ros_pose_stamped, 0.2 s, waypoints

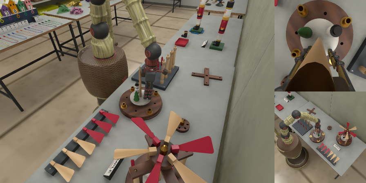R 502 -193 73, -8 -3 -100, -45 89 0, 51. Base. Camera 814 -846 726, -38 65 -66, 87 48 -3
pose: {position: {x: 0.5023, y: -0.1932, z: 0.0734}, orientation: {x: 0.229, y: -0.972, z: 0.008, w: 0.042}}
gripper: {position: 0.0505}
base: {forward: 0.0000, left: 0.0000, turn_left: 0.000}

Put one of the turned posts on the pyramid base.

pose: {position: {x: 0.5036, y: -0.1927, z: 0.0816}, orientation: {x: 0.229, y: -0.972, z: 0.008, w: 0.042}}
base: {forward: 0.0000, left: -0.0001, turn_left: 0.000}
